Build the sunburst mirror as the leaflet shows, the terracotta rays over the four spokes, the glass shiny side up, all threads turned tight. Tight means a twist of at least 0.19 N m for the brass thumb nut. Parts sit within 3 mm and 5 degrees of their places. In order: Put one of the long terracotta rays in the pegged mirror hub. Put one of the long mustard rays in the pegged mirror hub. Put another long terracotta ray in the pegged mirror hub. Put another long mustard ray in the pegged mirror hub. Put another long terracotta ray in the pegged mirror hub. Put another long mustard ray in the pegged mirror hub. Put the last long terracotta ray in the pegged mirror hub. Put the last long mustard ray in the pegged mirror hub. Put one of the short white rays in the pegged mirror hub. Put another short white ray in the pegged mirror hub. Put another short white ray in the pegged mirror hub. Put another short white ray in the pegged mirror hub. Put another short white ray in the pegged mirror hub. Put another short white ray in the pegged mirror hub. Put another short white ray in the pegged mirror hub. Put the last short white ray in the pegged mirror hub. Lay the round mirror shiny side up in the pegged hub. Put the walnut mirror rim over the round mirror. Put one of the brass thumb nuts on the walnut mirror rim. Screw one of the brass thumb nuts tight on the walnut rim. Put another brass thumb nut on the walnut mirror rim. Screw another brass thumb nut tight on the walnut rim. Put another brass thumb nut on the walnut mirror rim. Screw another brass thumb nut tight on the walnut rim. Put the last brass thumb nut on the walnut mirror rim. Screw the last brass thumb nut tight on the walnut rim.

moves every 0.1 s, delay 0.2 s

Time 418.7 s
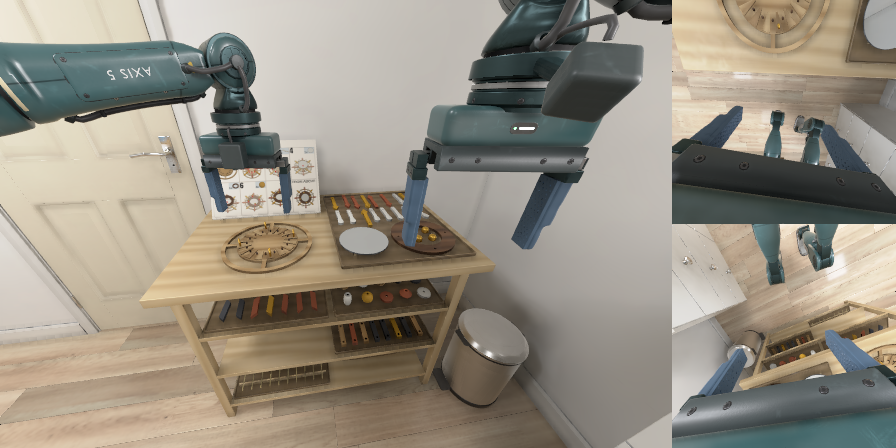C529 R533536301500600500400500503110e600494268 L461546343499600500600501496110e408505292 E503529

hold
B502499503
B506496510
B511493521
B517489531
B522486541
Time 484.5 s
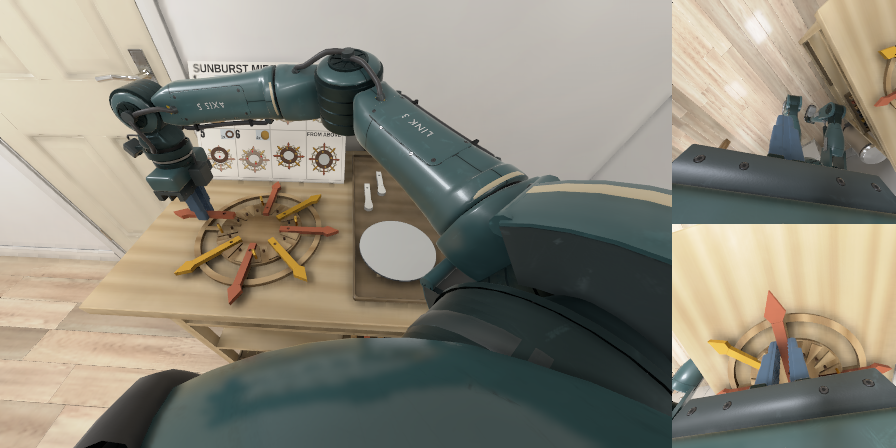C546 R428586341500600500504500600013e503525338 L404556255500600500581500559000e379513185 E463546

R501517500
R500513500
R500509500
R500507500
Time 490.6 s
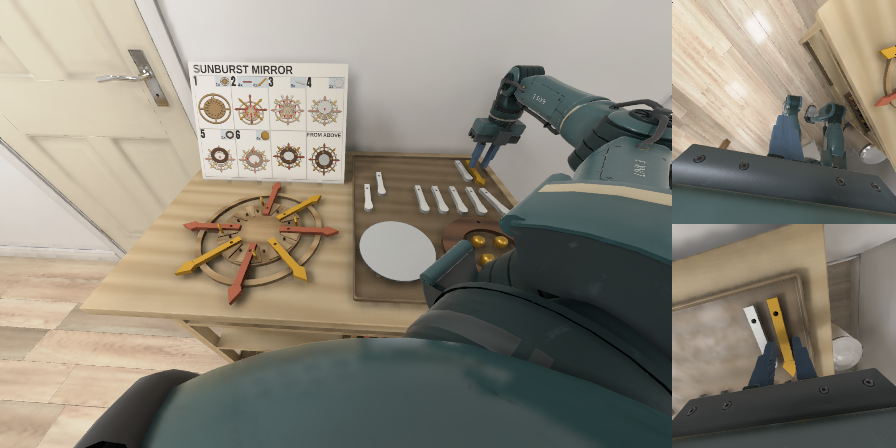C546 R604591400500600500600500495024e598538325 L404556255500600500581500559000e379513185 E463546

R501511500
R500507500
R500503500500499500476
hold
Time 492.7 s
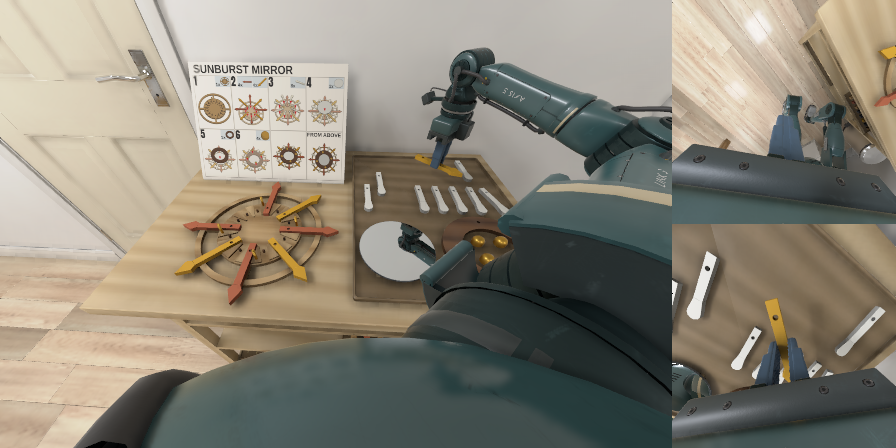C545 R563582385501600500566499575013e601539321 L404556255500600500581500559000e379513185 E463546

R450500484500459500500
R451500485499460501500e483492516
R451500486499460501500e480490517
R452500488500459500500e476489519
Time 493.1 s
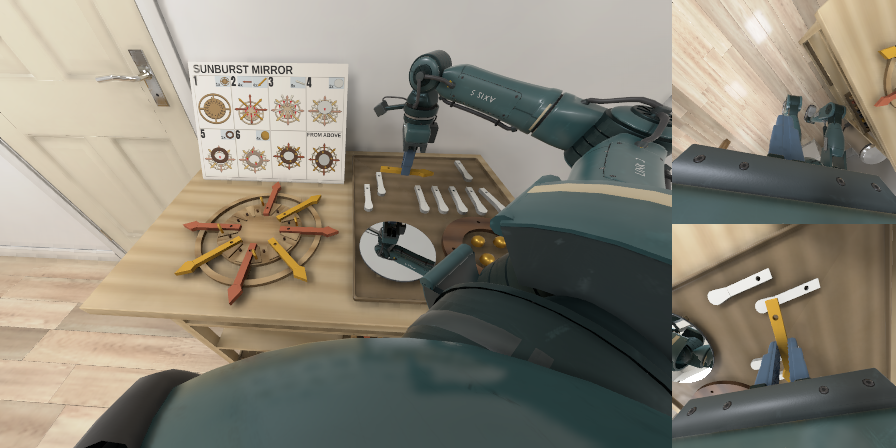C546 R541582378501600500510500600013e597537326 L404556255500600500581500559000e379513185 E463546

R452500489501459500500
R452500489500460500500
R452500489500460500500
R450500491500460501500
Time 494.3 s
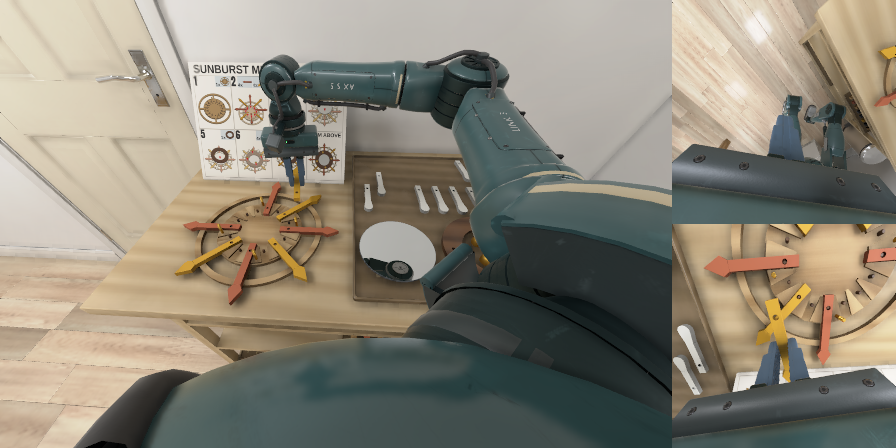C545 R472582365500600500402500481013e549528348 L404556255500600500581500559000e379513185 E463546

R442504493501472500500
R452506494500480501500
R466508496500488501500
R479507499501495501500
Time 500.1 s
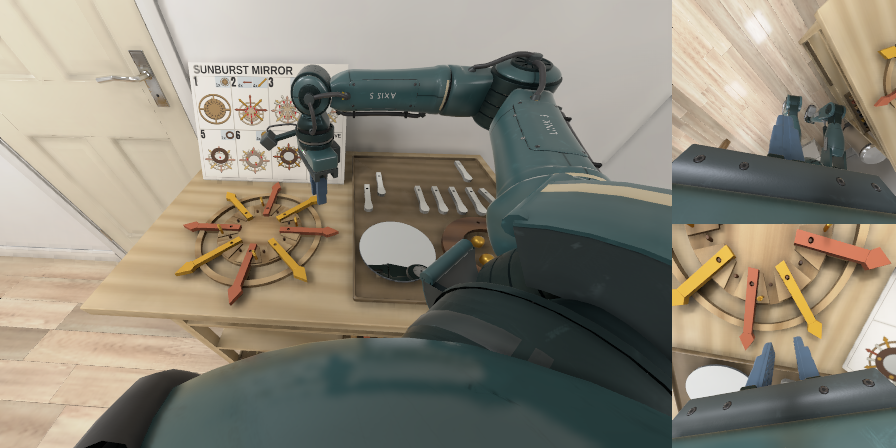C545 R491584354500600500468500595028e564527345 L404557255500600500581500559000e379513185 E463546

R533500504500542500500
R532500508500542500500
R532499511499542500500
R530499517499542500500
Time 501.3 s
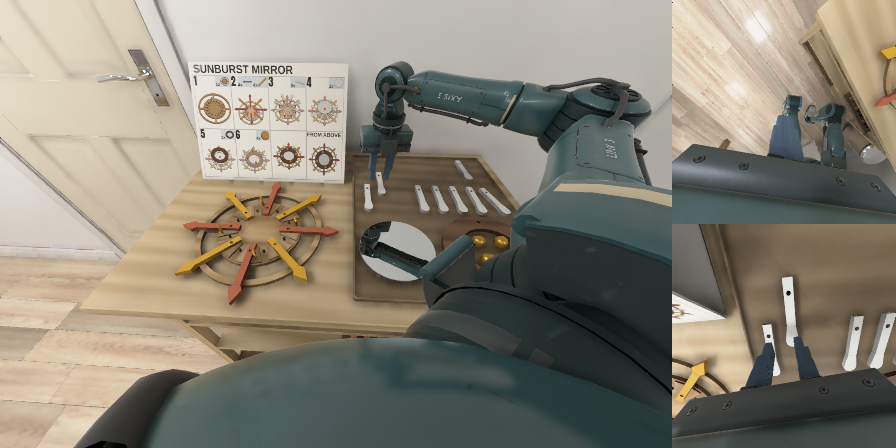C546 R528587379500600500600500505028e588533333 L404556255500600500581500559000e379513185 E463546

R504505506
R501502503
hold
hold
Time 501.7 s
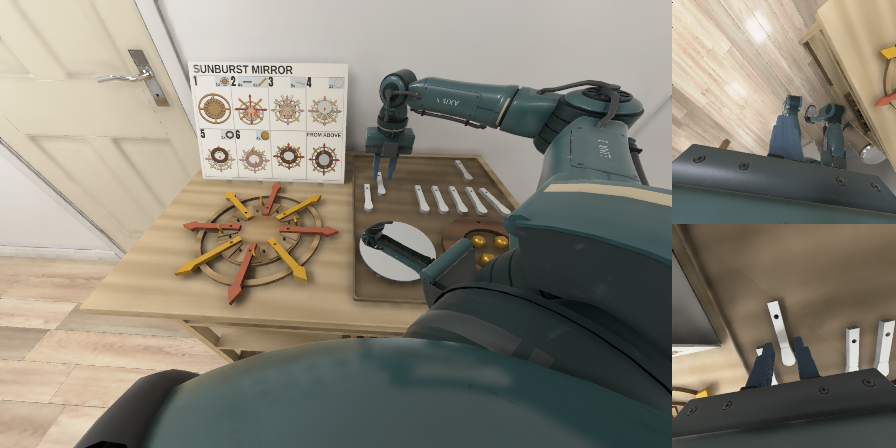C546 R531591384500600500600500496028e587534334 L404556255500600500581500559000e379513185 E463546

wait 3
R500504499500499500500
R500508499
R500512500499499500500
R499513500
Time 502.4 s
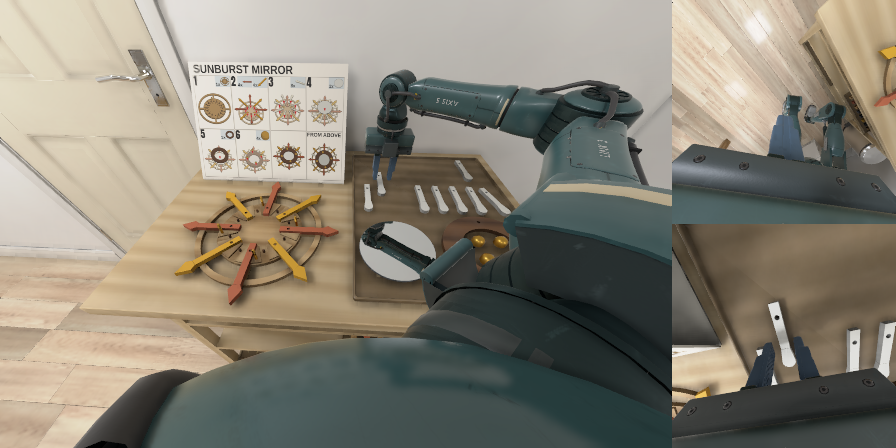C546 R531592385500600500600500496028e587534334 L404556255500600500581500559000e379513185 E463546

R499509500500499500500
R500505500500500500472
R500502500500500500500
hold
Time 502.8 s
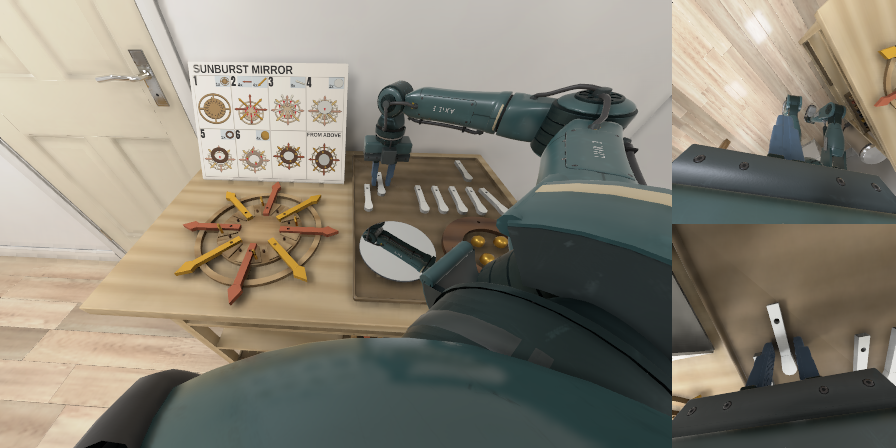C546 R531596384500600500600500498028e587535334 L404556255500600500581500559000e379513185 E463546

hold
hold
hold
R500499500
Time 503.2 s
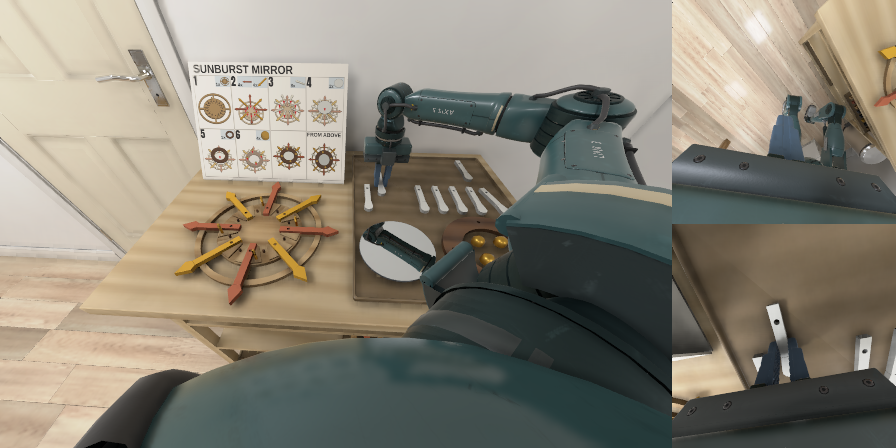C546 R531597384500600500600500498013e587535335 L404556255500600500581500559000e379513185 E463546

R499493499
R498486497500499500500
R496475491500491500500
R492468485500482500500
R486474476500471500500
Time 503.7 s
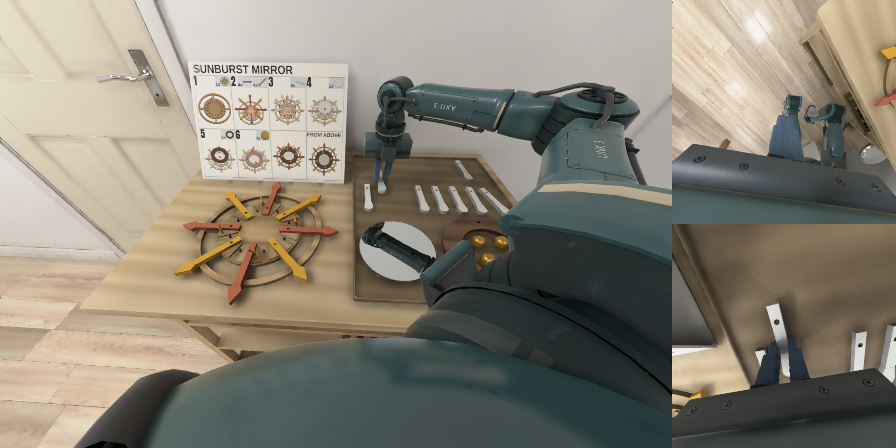C546 R530593383500600500600500500013e587535334 L404556255500600500581500559000e379513185 E463546

R481484469500462500500
R479493468500459500500
R477498472500459500500e495494503
R474500478500459500500
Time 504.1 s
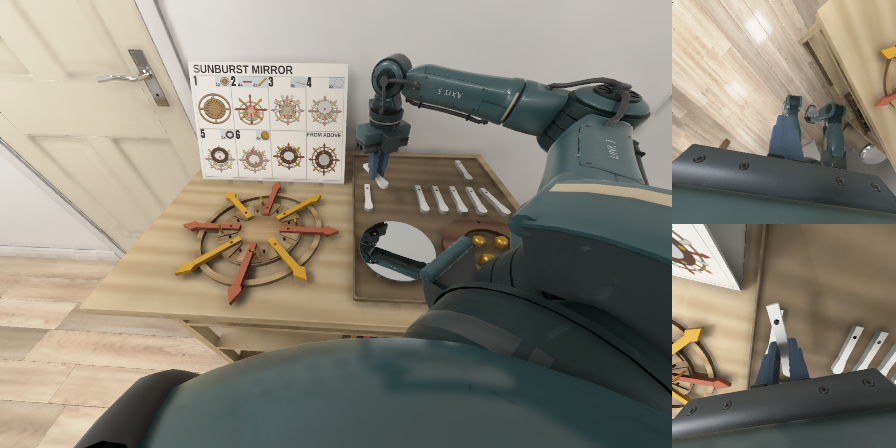C546 R523582372500600500589500546013e588533334 L404556255500600500581500559000e379513185 E463546

R472500484500459500500
R471501489500459500500
R470500493500458500500
R468500496500458500500
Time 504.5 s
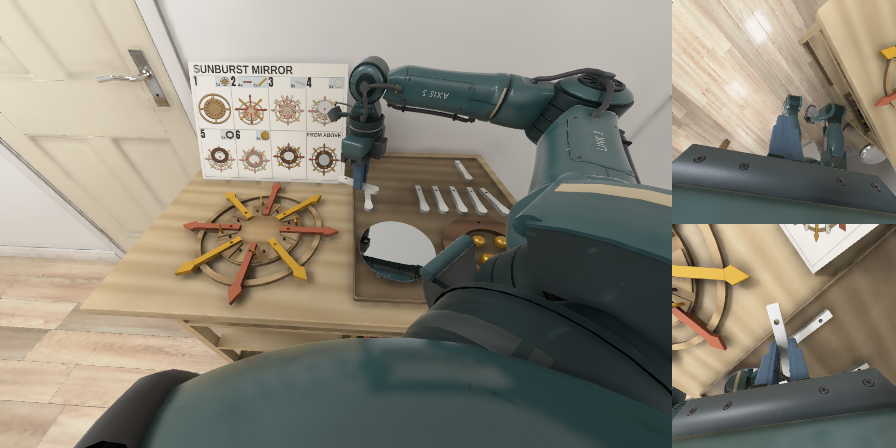C545 R512582363500600500544500590013e583531336 L404556255500600500581500559000e379513185 E463546

R468500498500459500500e473492512
R468500501500459500500
R467499502500459501500
R465500502500458501500
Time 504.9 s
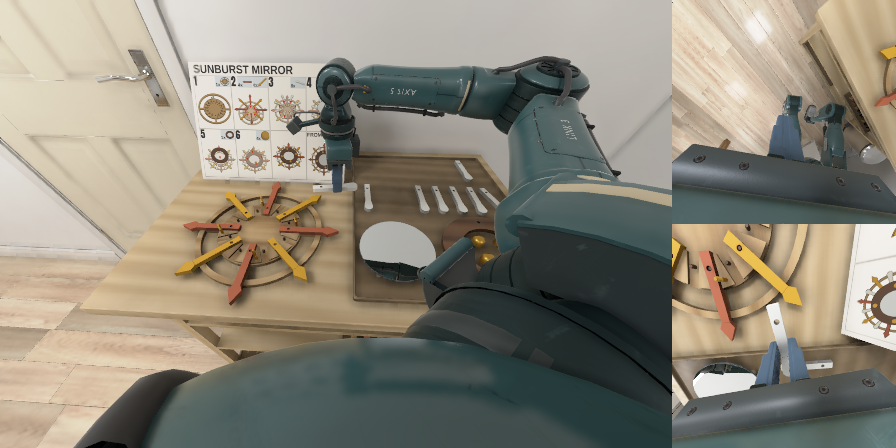C546 R498583362501600500482500598013e572529342 L404556255500600500581500559000e379513185 E463546

R463500503501459500500
R461502503501461500500
R460505503500465500500e462497505
R465507502500475500500e466499503
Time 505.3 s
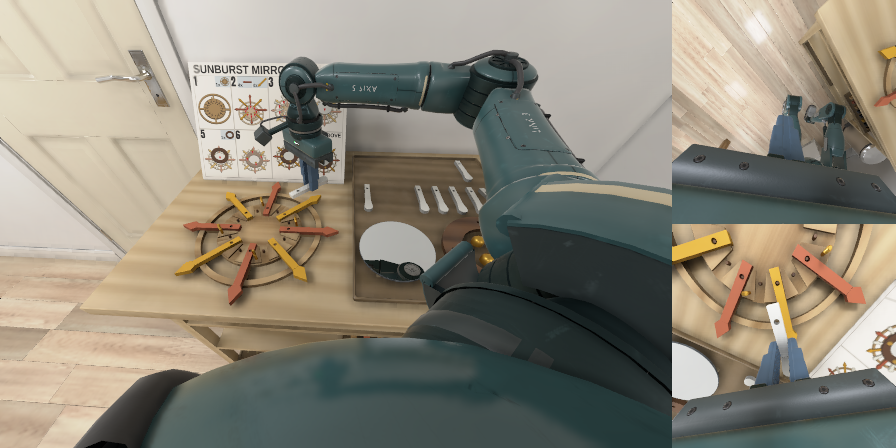C546 R482583363501600500428500569013e557527347 L404556255500600500581500559000e379513185 E463546

R473507502500486501500
R484507502500494501500
R492504501
hold
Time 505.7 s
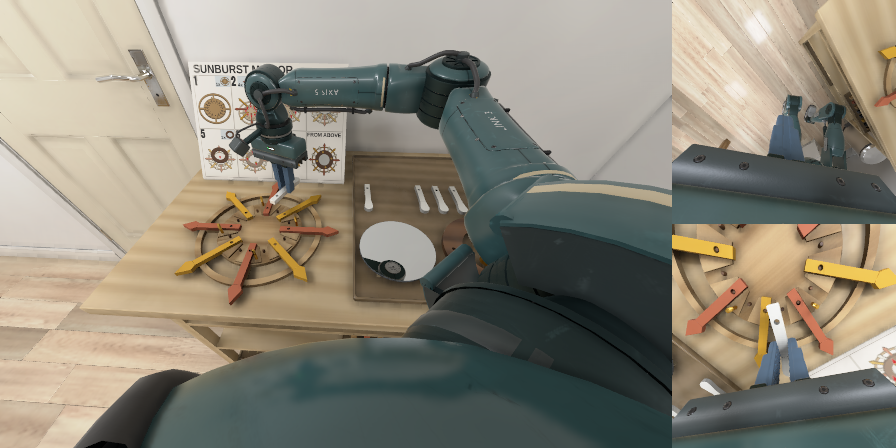C545 R468586364500600500409500542013e543528348 L404556255500600500581500559000e379513185 E463546

hold
hold
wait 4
R500505500
R500511499
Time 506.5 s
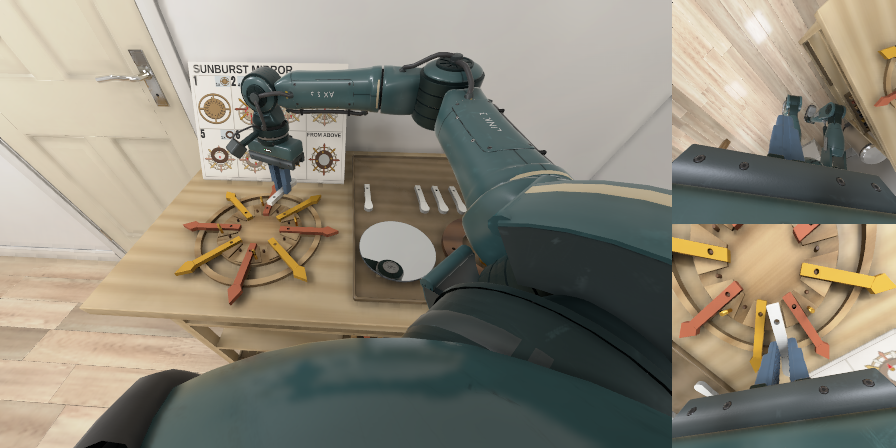C546 R467586364500600500409500542013e541528348 L404556255500600500581500559000e379513185 E463546

R500517499
R500518500
R500514500
R500509500
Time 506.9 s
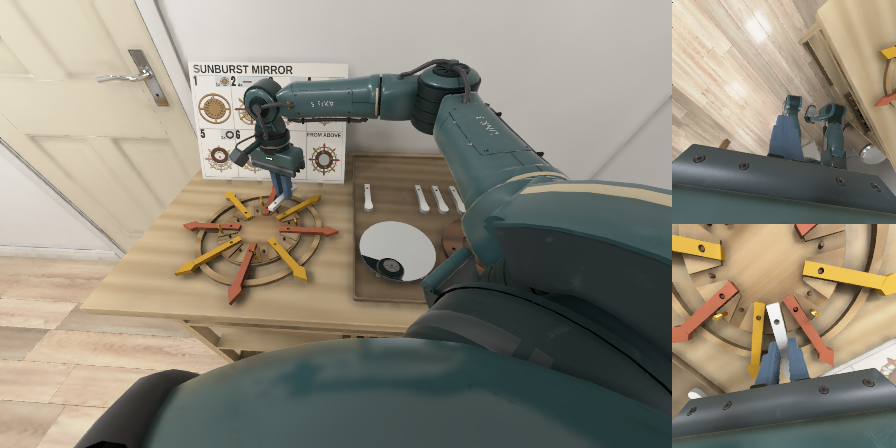C546 R467592363500600500409500542013e541530349 L404556255500600500581500559000e379513185 E463546

R500507500
R500506500
hold
hold
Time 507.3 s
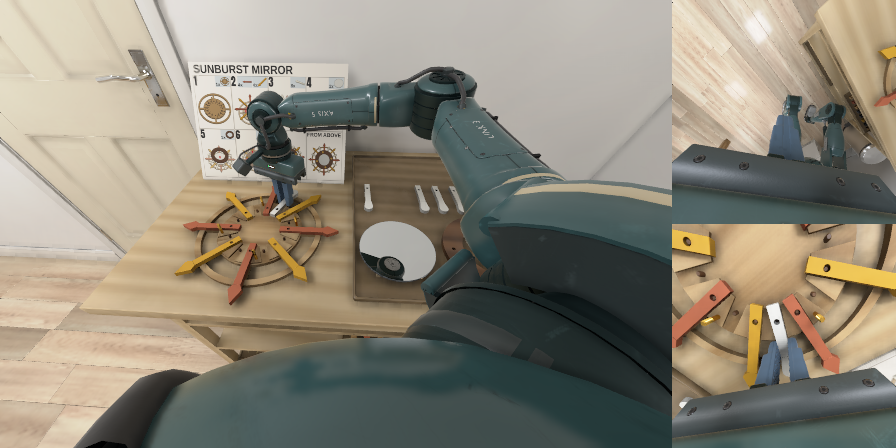C545 R467596363500600500409500542013e540532349 L404556255500600500581500559000e379513185 E463546

R500501500500500500515
hold
hold
hold
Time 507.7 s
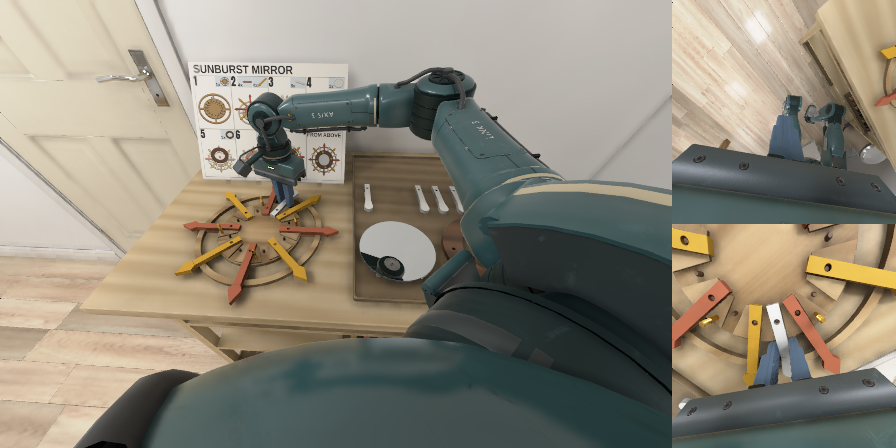C545 R467596363500600500409500542020e540532349 L404556255500600500581500559000e379513185 E463546

R500497500
R500491500
R503480500500502500500
R509470500500506500500
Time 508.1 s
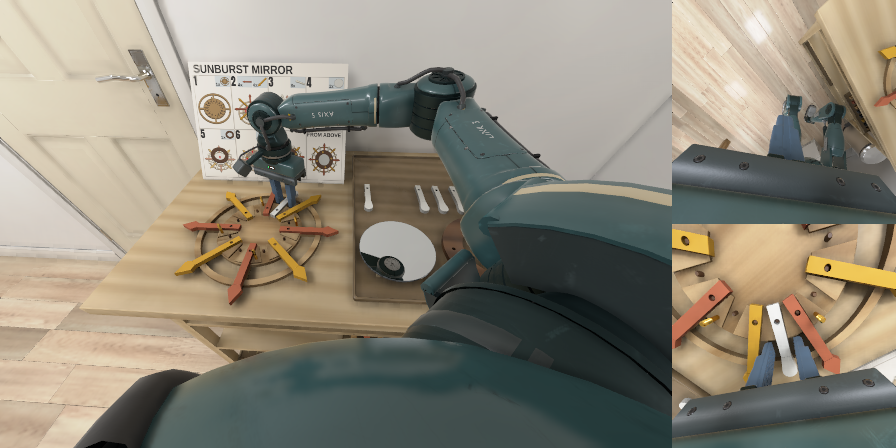C546 R467596363500600500409500542028e540532349 L404556255500600500581500559000e379513185 E463546

R523471501500516500500
R540482502500529500500
R549493502500537500500e547496493
R547498502499540500500e544498491
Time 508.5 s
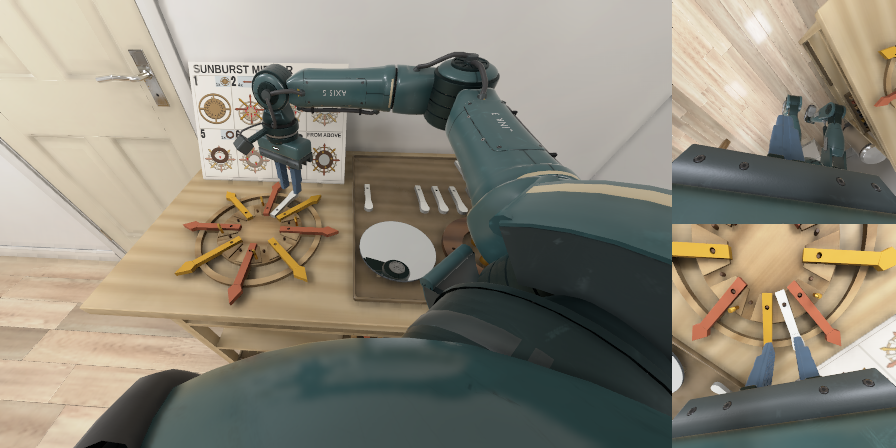C545 R474584364500600500418500558028e546528348 L404556255500600500581500559000e379513185 E463546

R543499502499541500500
R540500502499540499500
R538501501500540499500
R537501501500541500500
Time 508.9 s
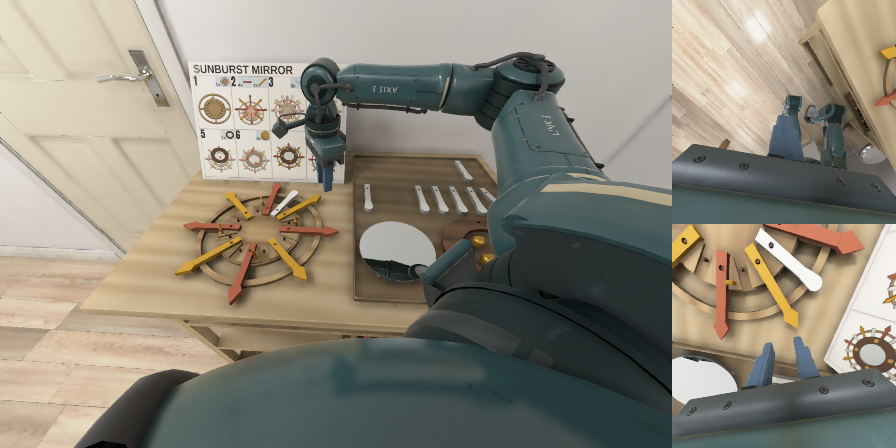C545 R494583365500600500466500594028e565528345 L404556255500600500581500559000e379513185 E463546

R536500502500541500500
R536499502499540500500
R536500502499540500500
R537500502500540499500
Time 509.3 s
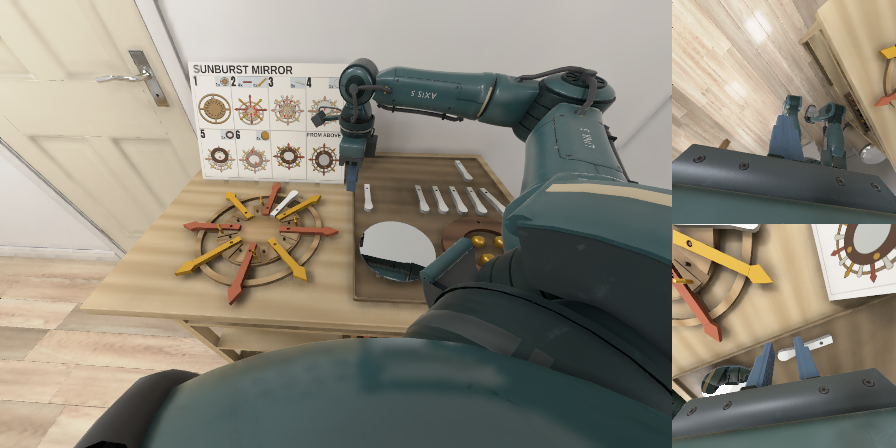C545 R511583365500600500527500596028e579531339 L404556255500600500581500559000e379513185 E463546

R538500502500540499500
R539501501500540500500
R541503502499540500500
R544506502499540500500
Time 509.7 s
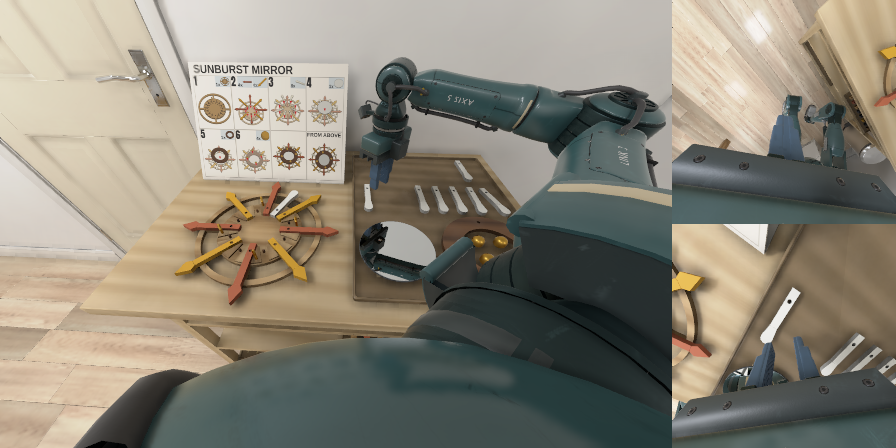C546 R527583366500600500578500563028e592535331 L404556255500600500581500559000e379513185 E463546

R544510502500537500500
R541513502500530499500
R532514502500521499500e513511482 Le500500500
R521512501500511500500
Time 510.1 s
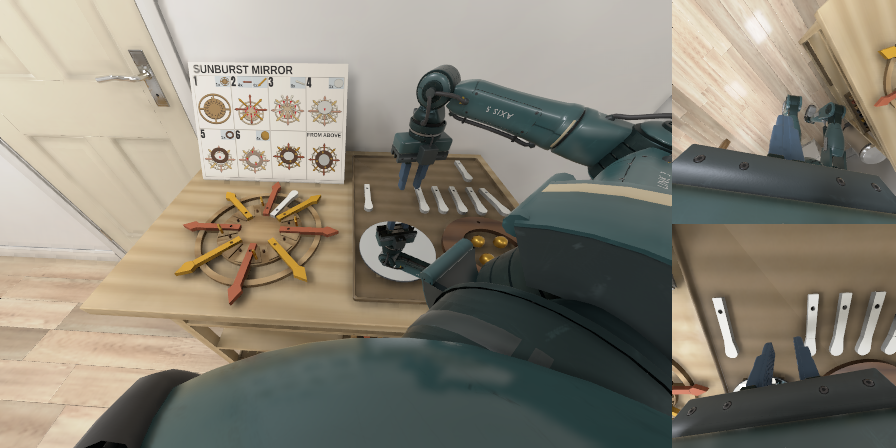C546 R547586367499600500599500510028e602540320 L404556255500600500581500559000e379513185 E463546

R512508501
R507505500
hold
hold
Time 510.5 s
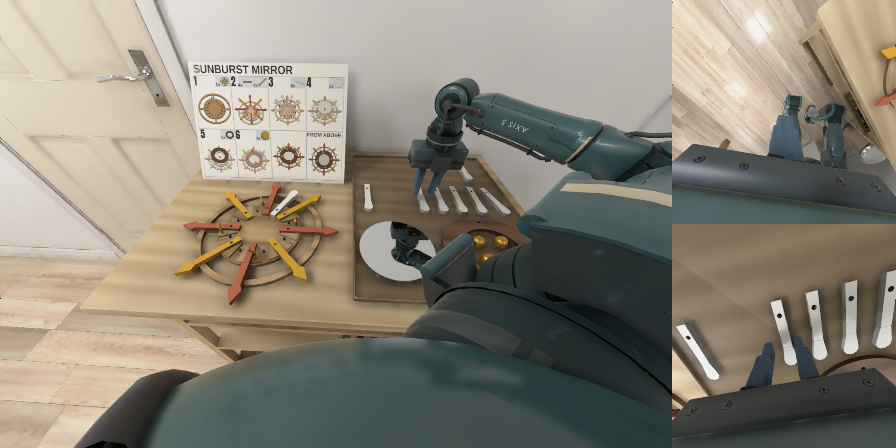C545 R555591367500600500600500495028e607543313 L404556255500600500581500559000e379513185 E463546

hold
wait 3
R500504501
R500508501
R500511500500499500500
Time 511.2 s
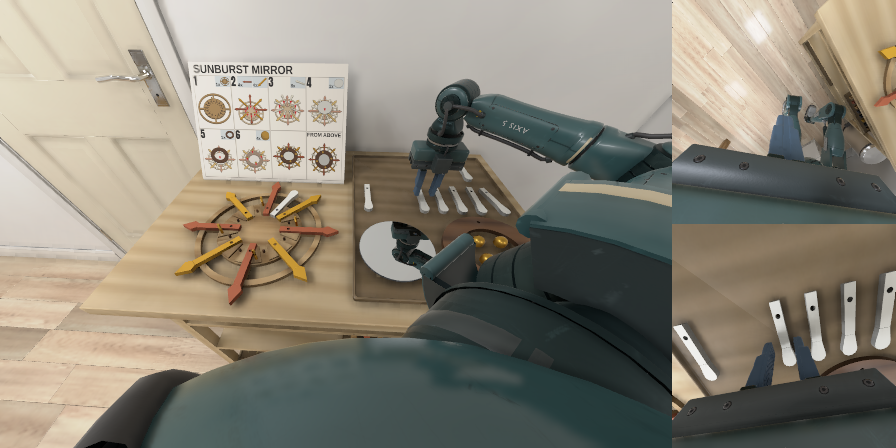C546 R555591367500600500600500496028e607543313 L404556255500600500581500559000e379513185 E463546

R500511500
R500509500
R500505500500500500472
hold
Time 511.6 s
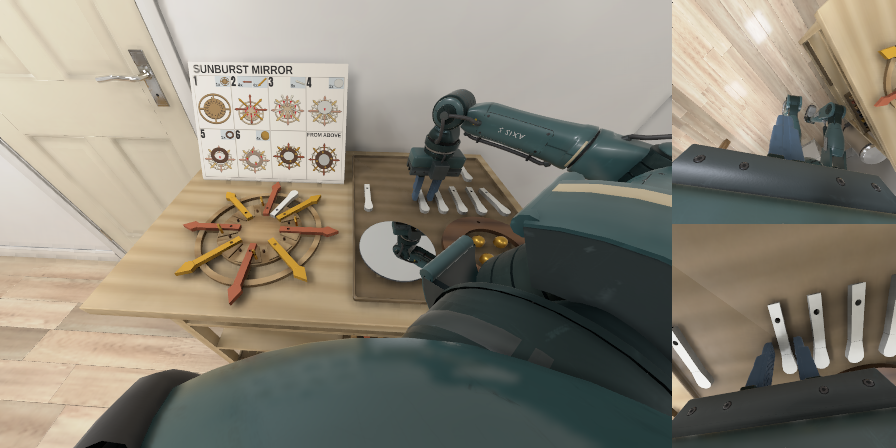C546 R555596368500600500600500497028e607543313 L404556255500600500581500559000e379513185 E463546

hold
hold
hold
hold
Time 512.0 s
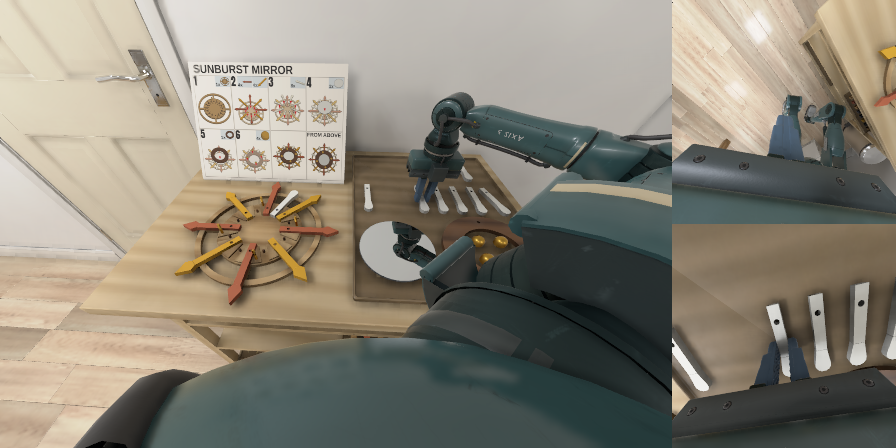C546 R555597368500600500600500497013e607543313 L404556255500600500581500559000e379513185 E463546

R500499500
R499494500
R497486499500499500500
R490475498500494500500
R481468495500486500500
R465474491500475499500
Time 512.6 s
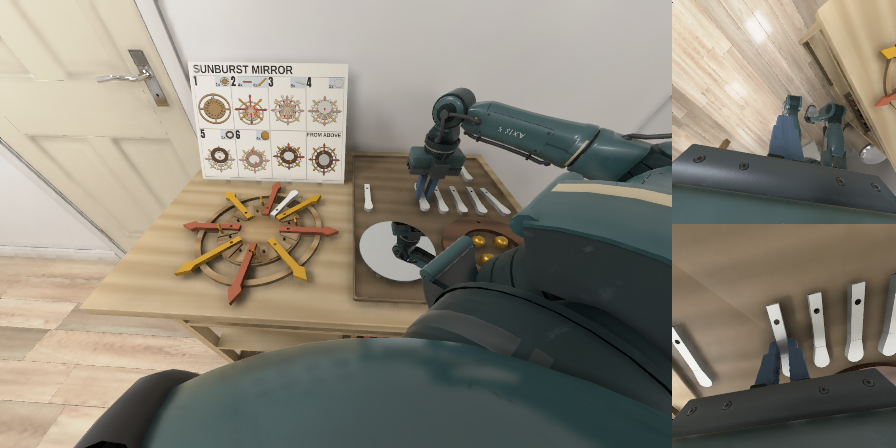C546 R555594367500600500600500497013e607543313 L404556255500600500581500559000e379513185 E463546

R452484488500465499500
R449493487500460500500
R452498488500459501500
R455500489500460500500
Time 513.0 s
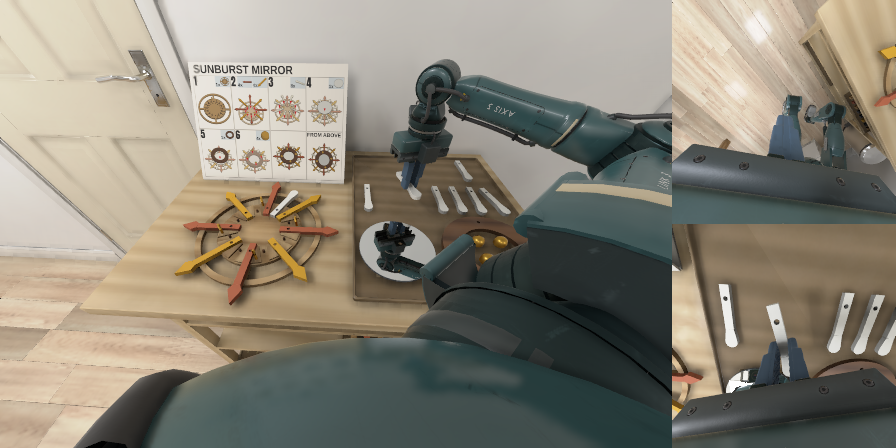C545 R540583364501600500595499533013e601539321 L404556255500600500581500559000e379513185 E463546

R456500489500460500500e473484522
R456500489499460500500e471486522
R456499490500460501500e468488521
R454501488500459501500e465489520
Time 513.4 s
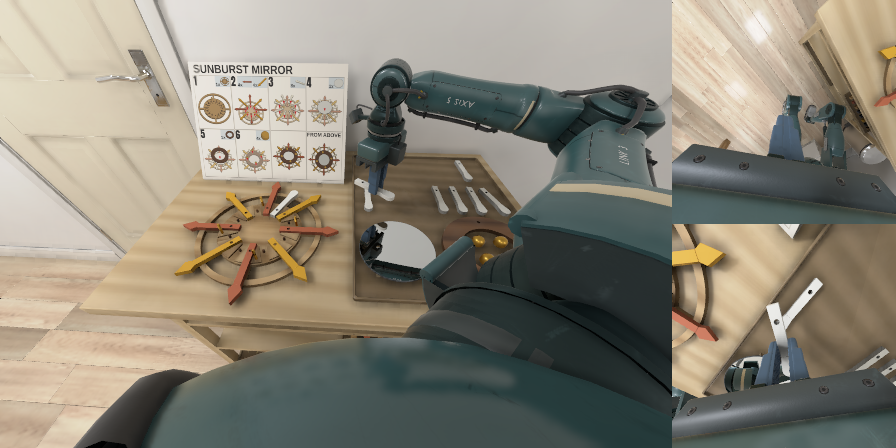C546 R520583359501600500557500582013e590533332 L404556255500600500581500559000e379513185 E463546

R452501488500460500500e459489520
R450502488500464500500e456490518
R451504488500469501500
R461507490500479501500
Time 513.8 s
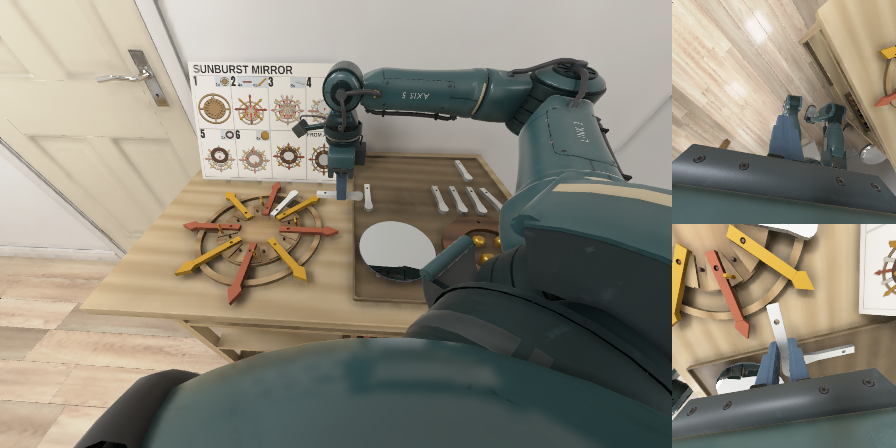C546 R499583354501600500499500600013e573528341 L404556255500600500581500559000e379513185 E463546

R473508493500489500500
R485507497
R493504499
R498502499
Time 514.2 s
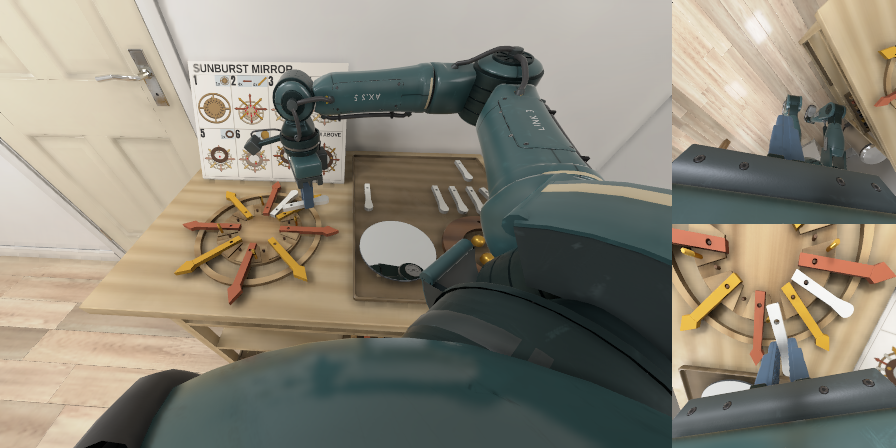C545 R482585349501600500466500594013e557526346 L404556255500600500581500559000e379513185 E463546

hold
R500500500
hold
hold
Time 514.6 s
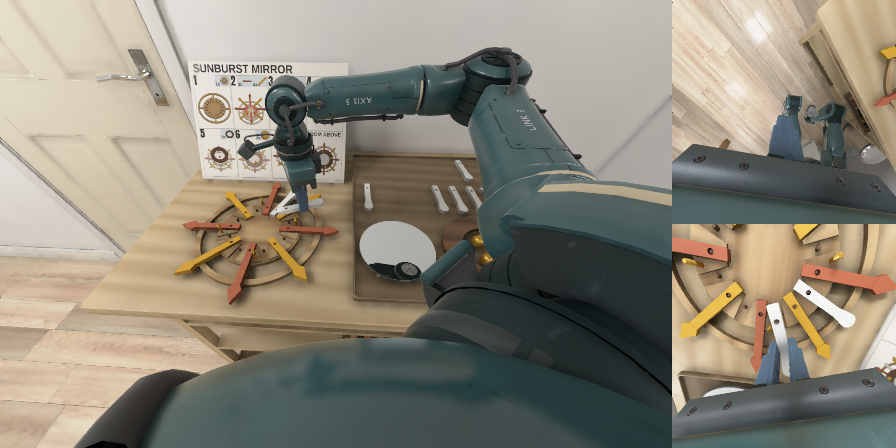C546 R480586349501600500466500594013e555526347 L404556255500600500581500559000e379513185 E463546

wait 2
R500505500
R500510500
R499515500
R499517500
R500513500
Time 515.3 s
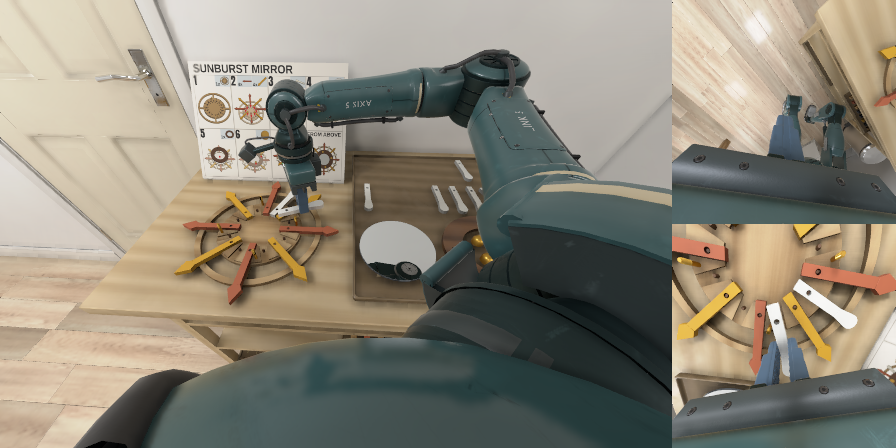C545 R480588349501600500466500594013e555527347 L404556255500600500581500559000e379513185 E463546

R500509500
R500506501
R500505500
R500503500
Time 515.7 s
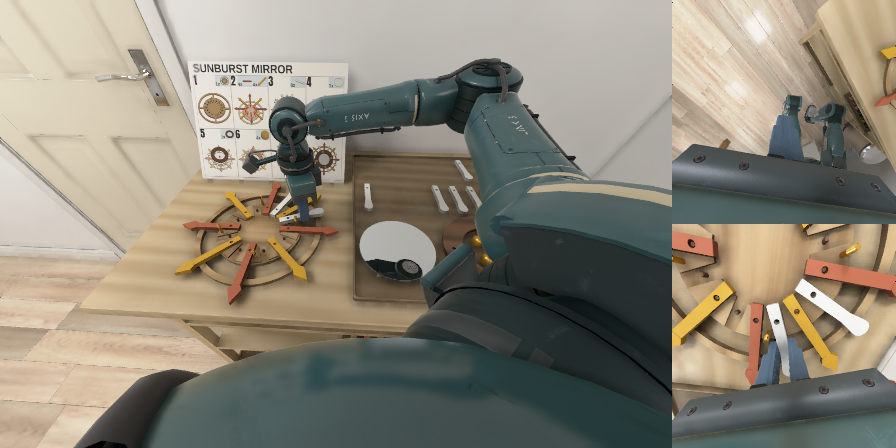C546 R480594349501600500466500594013e554530348 L404556255500600500581500559000e379513185 E463546

hold
hold
hold
R500500500500500500515
hold
